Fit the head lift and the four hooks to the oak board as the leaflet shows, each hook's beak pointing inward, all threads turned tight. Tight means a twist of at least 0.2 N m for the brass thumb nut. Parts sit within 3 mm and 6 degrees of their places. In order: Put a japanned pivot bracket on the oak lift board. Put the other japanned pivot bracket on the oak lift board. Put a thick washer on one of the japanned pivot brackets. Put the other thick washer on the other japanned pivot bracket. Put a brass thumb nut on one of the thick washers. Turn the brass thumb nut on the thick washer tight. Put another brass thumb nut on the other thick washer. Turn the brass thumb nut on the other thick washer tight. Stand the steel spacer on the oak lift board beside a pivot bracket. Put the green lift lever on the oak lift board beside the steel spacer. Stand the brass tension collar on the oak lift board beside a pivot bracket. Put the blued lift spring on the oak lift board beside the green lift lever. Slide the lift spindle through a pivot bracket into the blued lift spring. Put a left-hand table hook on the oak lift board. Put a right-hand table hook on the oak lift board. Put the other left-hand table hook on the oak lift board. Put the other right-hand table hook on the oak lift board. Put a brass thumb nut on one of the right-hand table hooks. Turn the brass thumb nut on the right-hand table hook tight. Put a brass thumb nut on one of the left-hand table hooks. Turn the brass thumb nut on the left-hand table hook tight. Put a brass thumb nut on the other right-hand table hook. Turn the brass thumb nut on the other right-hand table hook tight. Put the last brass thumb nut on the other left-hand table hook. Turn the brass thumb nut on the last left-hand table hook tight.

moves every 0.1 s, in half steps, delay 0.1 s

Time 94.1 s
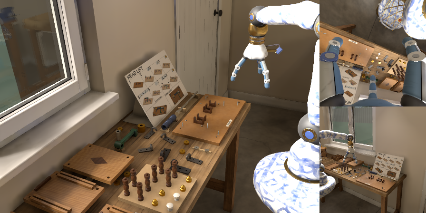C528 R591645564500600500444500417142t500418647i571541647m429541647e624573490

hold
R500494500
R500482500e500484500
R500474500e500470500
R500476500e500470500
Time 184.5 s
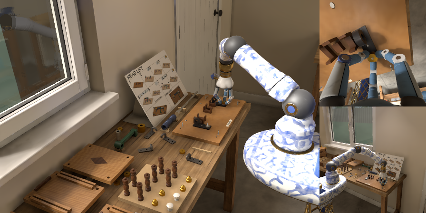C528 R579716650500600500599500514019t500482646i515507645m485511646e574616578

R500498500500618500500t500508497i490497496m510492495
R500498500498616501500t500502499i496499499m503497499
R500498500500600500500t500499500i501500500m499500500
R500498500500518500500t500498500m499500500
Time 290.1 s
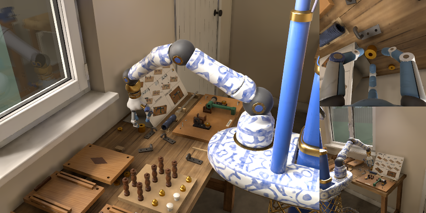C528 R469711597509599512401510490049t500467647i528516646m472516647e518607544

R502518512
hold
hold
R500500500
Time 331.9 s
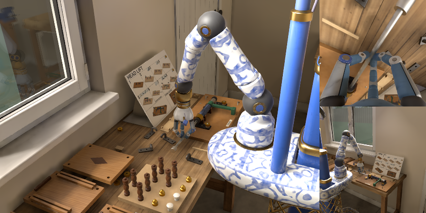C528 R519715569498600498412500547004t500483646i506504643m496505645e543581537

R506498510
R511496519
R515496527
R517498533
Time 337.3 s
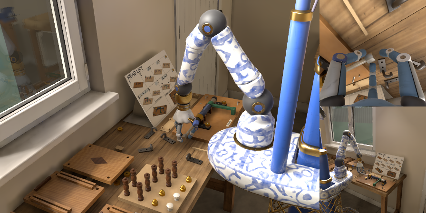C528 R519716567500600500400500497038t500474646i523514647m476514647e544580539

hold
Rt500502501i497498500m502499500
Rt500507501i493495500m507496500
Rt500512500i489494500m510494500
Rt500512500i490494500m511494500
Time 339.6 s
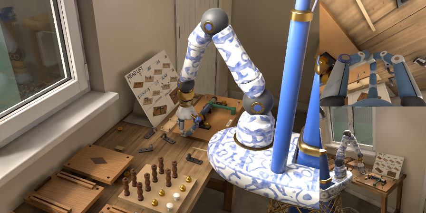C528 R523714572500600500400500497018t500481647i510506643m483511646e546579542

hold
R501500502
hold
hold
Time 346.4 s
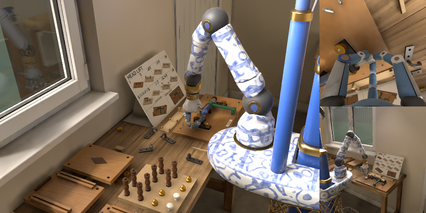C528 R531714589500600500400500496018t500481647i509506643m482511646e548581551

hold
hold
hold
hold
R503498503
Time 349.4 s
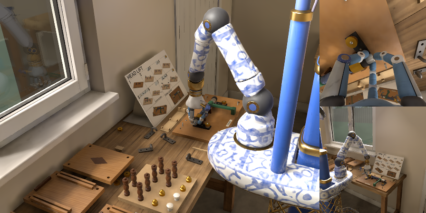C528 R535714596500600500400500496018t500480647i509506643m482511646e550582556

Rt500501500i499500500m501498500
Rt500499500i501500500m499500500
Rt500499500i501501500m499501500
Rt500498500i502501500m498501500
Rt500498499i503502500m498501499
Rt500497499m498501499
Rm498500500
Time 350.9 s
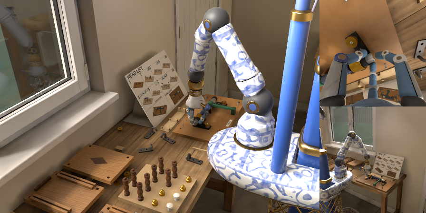C528 R535714596500600500400500497026t500476646i513508643m480512646e550582556

R491464495502494499500
R475454489500486500500i504502501
R453456482500474500500i506503502m499500500
R430466473500462500500t500503500i505502503m502499500
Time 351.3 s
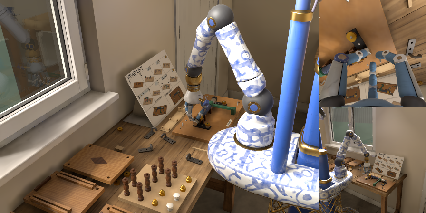C528 R531706595500600500401500489027t500476646i515509644m480512646e553578551

R408480462500450500500t500502499i500500501m503498499
R397494458500442500500t500499500i502501501m499500500e465514480
R400508459500442500500t500500501i499500500m500499500
R412520464500450500500t500504499i496498498m504498498
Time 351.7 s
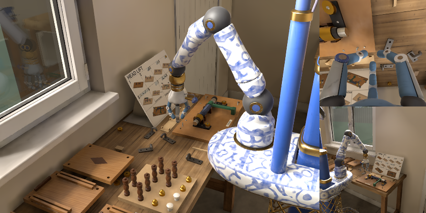C528 R511703587500600501413500451028t500477646i518510646m481511646e549579545

R437530475500464500500t500508497i491495496m509495496
R460532484498476501500t500500501i501501501m500500501
R479526491500488503500t500500501i501500501m499501501
R493518498t500497502i505503503m496502503
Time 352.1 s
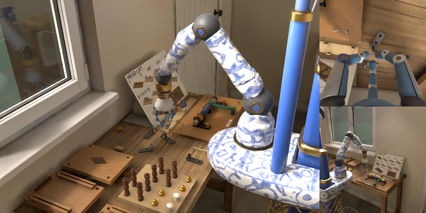C528 R499708581501600500427501432017t500482645i513508644m486508644e540584546

R500510500
Rm498501501
Rt500499500
hold
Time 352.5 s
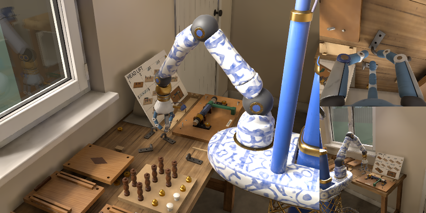C528 R498711581500600500428500431025t500480647i518510647m482510647e539586546

hold
R500504500
R500512500
R500524503
R500532503
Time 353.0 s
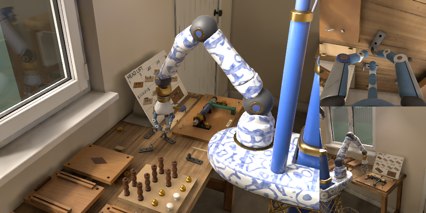C528 R498713581500600500428500431026t500479647i518510647m482510647e538586547

R500536500
R500534500
R500524500
R500514500
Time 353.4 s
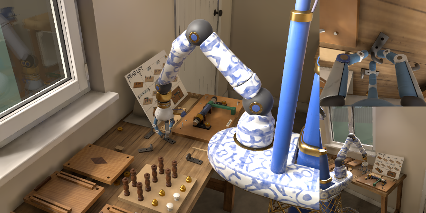C528 R498720581500600500428500431026t500479647i518510647m482510647e534590550

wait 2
Rt500501500i499499500m501500500
R500500500t500505500i495497500m504498500
hold
Rt500505500i495497500m504497500
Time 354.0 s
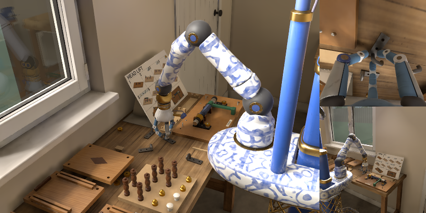C528 R498722581500600500428500431023t500481647i516510647m483510647e533591551

Rt500505500i495497500m504497500
Rt500505500i495497500m504497500
Rt500505500i495497500m505498500
Rt500505500i499499499m505498500
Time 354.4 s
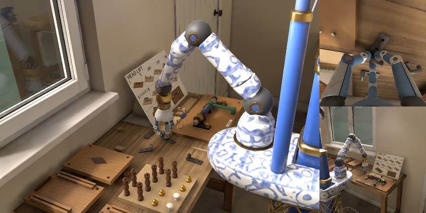C528 R498722581500600500428500431010t500487647i511506647m488507647e533591551

Rt500502499i496498498m502499499
Rt500511494i484491490m514492491
Rt500517489i476486483m522487484
Rt500517489m522487484
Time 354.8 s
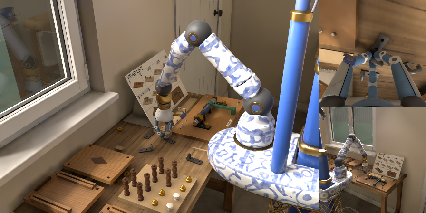C528 R498722581500600500428500431006t500490647i509506647m490506647e533591551

hold
hold
R500490500t500516491
R500478500
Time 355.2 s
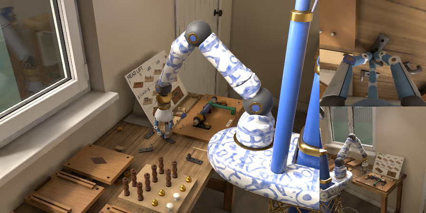C528 R498722581500600500428500431004t500490646i508505647m490505646e533591551

R502456499
R502434499
R502418499t500519489i475485481m524486482
R500416500t500521487i472483478m527485479
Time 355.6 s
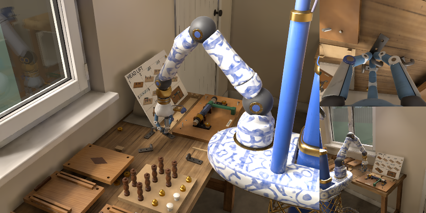C528 R498712581499600501428500431004t500490646i508505647m490505646e538586547

R500434500t500523485i470482474m529484476
R500456500
R500478500
hold
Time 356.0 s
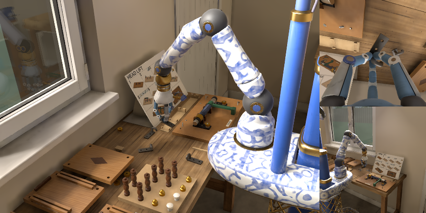C528 R498698581499600501428500431004t500490646i508505646m490505646e546580543

hold
hold
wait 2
B498494500
B495485500
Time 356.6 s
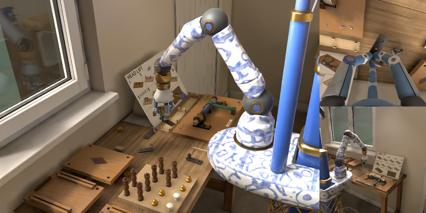C528 R498697581500600500428500431004t500491646i508505646m490505646e546580543

R503498503 B491475500
B488467500
B486461500
B486459500
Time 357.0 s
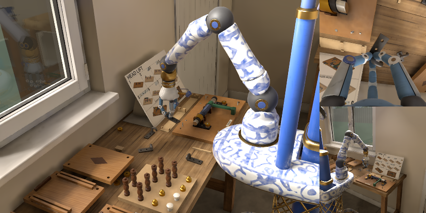C528 R506697588500600501428500431004t500491646i508505646m490505646e554580550

B486459500
B487463500
B489469501
B492477500
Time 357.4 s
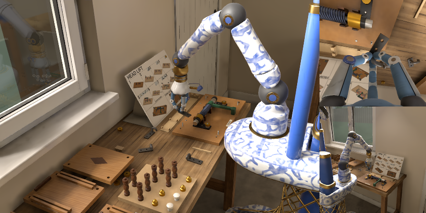C528 R520697601500600500428500431004t500491646i508505646m490505646e568580563

B495487500
hold
hold
hold
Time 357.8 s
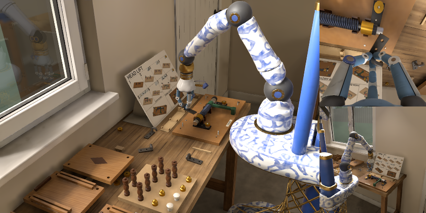C528 R525697606500600500428500431004t500491646i508505646m490505646e573580568

hold
hold
hold
R513500510500506500500
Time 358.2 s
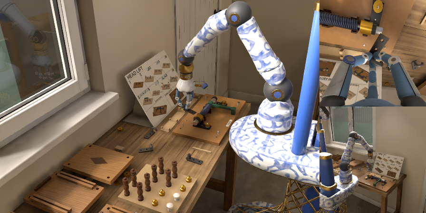C528 R525697606500600500428500431004t500491646i508505646m490505646e573580568

R529502522500514500500
R553504539500524500500
R575506555500534500500
R589508566500542500500
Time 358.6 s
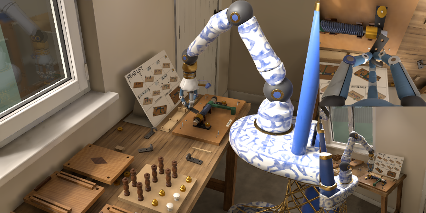C528 R529698609500600501423500436004t500491646i508505646m490505646e575579569

R600508573499546498500
R604508575499548498500
R603508576500548500500
R603508576500548500500
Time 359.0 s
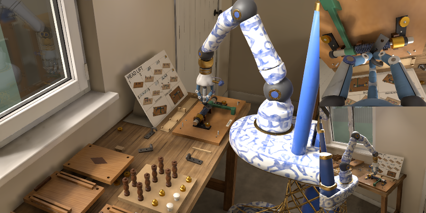C528 R550699624500600500406500465004t500491646i508505646m490505646e580579576

R604508575502548499500
R604510575502548499500e506516545
R603508576502548499500e505522550
R601510574500548497500
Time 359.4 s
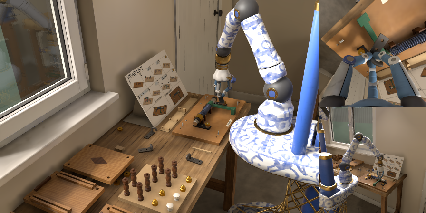C528 R575702643499600500400499506004t500491646i508505646m490505646e584581586

R597512570500546500500
R581514560500538500500
R561518545502528499500
R535518526502516499500
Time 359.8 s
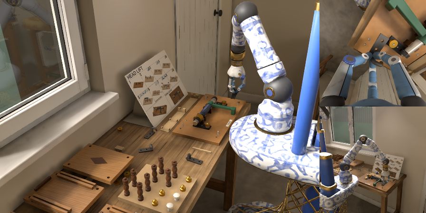C528 R594704657500600499407500536004t500491646i508505646m490505646e587587599

R516514510502508499500
R505508503
hold
hold
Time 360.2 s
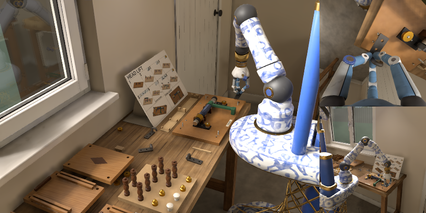C528 R601708662500600500411500546004t500491646i508505646m490505646e588590603

hold
R502500499
R503502497500500503500
R503504495
R506504495
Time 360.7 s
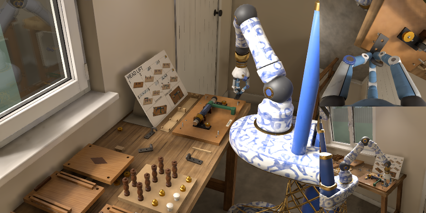C528 R602708662500600500411500546004t500491646i508505646m490505646e588590603

R506506495498500501500
R506508495498500504500
R505508496
R503508497
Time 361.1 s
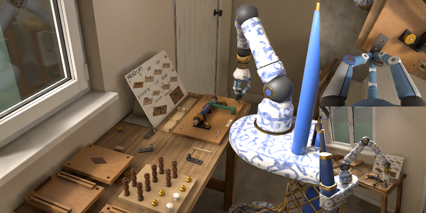C528 R603710660498600499411498546004t500491646i508505646m490505646e590590604

R500510497
R500510497
R500510500
R500510500
